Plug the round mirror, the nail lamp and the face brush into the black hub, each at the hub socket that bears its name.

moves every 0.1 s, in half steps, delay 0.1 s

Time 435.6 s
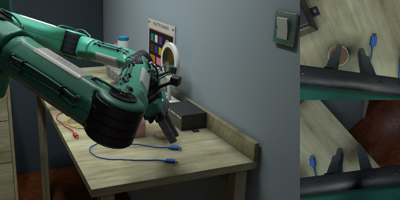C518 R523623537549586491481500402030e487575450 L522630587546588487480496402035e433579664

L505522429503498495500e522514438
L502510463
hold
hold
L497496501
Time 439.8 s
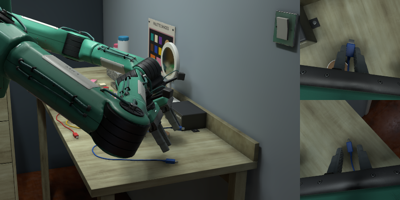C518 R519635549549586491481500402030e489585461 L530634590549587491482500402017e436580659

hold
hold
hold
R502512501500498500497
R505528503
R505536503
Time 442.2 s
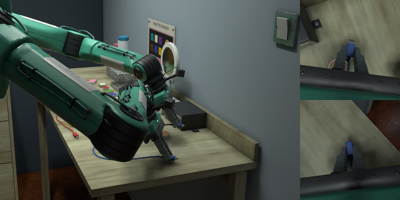C518 R520642549549587492483500401013e489587461 L530630591549587491482500402017e436578661

R419472543500490500500 L495506544502464501500
R406480553500484500500 L491516558502462501500e492506509
R398486558498478499500 L482518579500468500500e480506530
R397488559498474499500 L474514595500476500500e466506552
R401490557500468500500e508524558 L467512605498484499500e455508566
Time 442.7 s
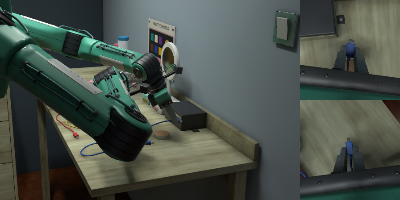C518 R499635561550587498495500400013e490591471 L528632604548587506511501401017e433579664

R405490555499462502500e508518553 L463508605499488497500e448506569
R411490549499460502500e505514551 L457510599501486498500e445506562
R416490545500462500500e503512550 L453514586501480498500e449508553
R430490538500466500500 L455514561501478498500
R445490529500474500500 L463512538500478500500
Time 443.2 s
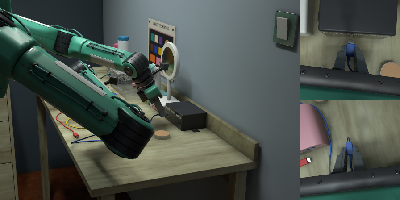C518 R475632574548587514528500404013e492597486 L519636630548587513526500404017e420581681

R470494516500486500500 L477508516
hold
hold
L500498500
hold
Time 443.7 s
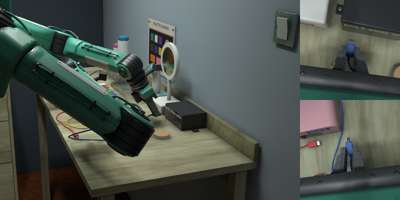C518 R468631578546587520539500408013e492598491 L514638635546587517536500407017e416583684

L507496504501500498500
L516496508
L519498508
L516500505
L513500506
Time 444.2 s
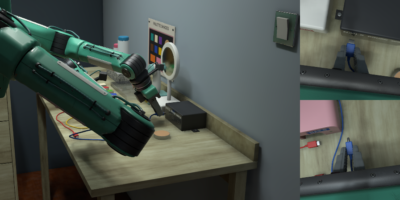C518 R468631578546587520539500408013e492598491 L517638636547587518536500407017e417582683

L511500505
L512500508501500498500
L511498509
L509496508502500497500
hold
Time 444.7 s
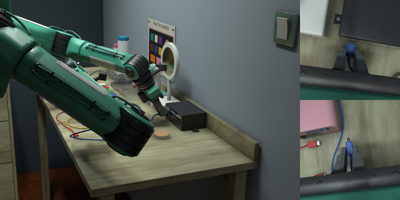C518 R468631578546586520539500408013e492598491 L520638637546587517535500406017e418582682

hold
hold
L511496509
L516496513
L520496513503500495500
L523496515
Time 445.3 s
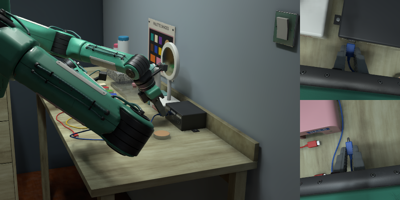C518 R468631578546586520539500408013e492598491 L520638637546587518535500406017e419582681

hold
L516496513502498494500
hold
hold
L511496509502498497500
L504496505501498498500
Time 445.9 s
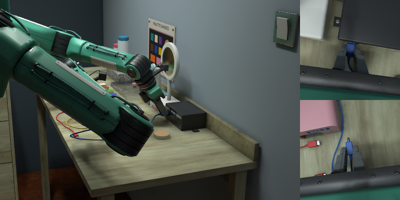C518 R468631578546586520539500408013e492598491 L521638638547587518535500406017e419582681

L499498502500498500500
L494498498e502496501
R496498499 L494498498500498500500
hold
L494498498
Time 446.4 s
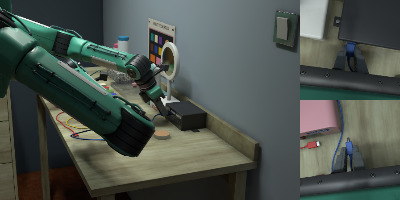C518 R468631579546587519539500408013e492598491 L521638638547587518535500406017e419582681

hold
L497498501500500500500
hold
hold
hold
L497498501
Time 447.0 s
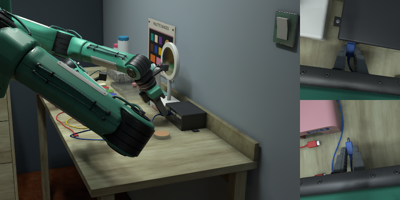C518 R468631578546587520539500408013e492598491 L521638638547587518535500406017e419582681

hold
hold
hold
L497498501500500500515
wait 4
L493488496
L486470493499500502494
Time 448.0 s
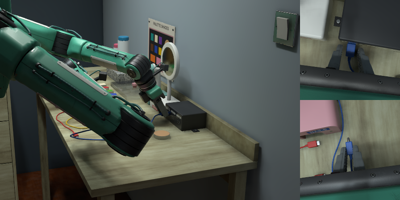C518 R468631579546587520539500408013e492598491 L521638638546587518535500406032e419582681

R496500502 L477468480
R495504508 L469482460500504500496
R494510517 L467496452501514498500
R492514523 L472502458500526500497
R489518531 L480502468500536500500e488494514
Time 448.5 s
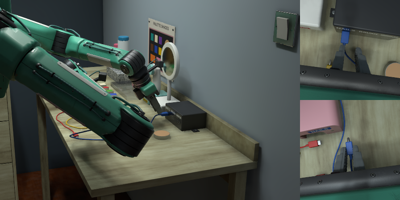C518 R467632580546587519539500408013e492599493 L516634632547587516533500406022e418581683

R487522535 L483498475500538500500e489488517
R486524536502498501500 L484492477500538500500
R488520530 L483490479499538502497
R492514523 L479486477499538502500
R492510519 L476482475500538500500
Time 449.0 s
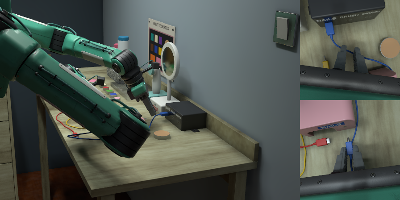C518 R465638589546587520540500408013e490603501 L510633623550587499498501400016e415579687

R495506511 L472476470498538499500
L466470468497538501500
L457462463499538502500e490474520
L451454458500538500500e494468517
L451458454500536500500e497474512
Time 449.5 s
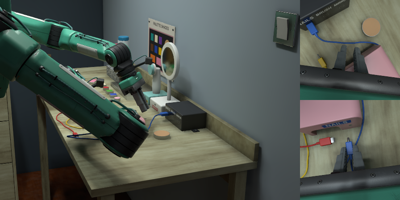C518 R464640592546587520540500408013e489605503 L503628617547587483467500406016e411574692

L457470448499536502500
L476502456499526502500
L501530469500514500500
L511546483
L507542490
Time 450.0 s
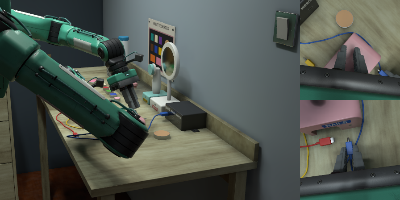C518 R464640592546587520540501408013e489605503 L495624605540587471441500419016e412572692

L502534497
L499532497
L498538499
hold
L498540499
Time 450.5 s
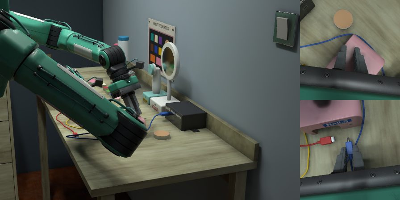C518 R463640592546586521540500408013e489605503 L496628604542586470440501420016e412576691

hold
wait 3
R504500498
hold
hold
R504498501
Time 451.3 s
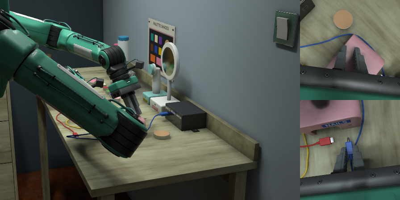C518 R464640591546587520540500408013e489605503 L496628604542586469440500420016e412576691

R513496499 L499542497
R524496496498498499500e511484490 L499546497
R527498496e512482489
R524500499
R519500503
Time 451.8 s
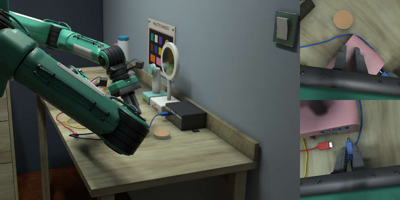C518 R467640591546586520541499409013e491602501 L496628604542585469440501420016e412576691

R518502505
R517502506
R517502506503500499500
R517500506
R522498507502500497500
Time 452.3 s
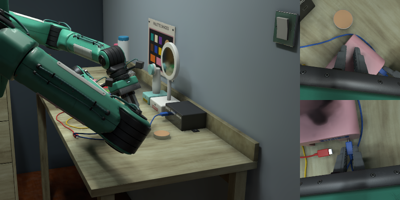C518 R471640592546587520541500409013e491601500 L496628604542585469440501420016e412576691

R525498509503500495500
R528498509
R523496508503500495500
hold
hold
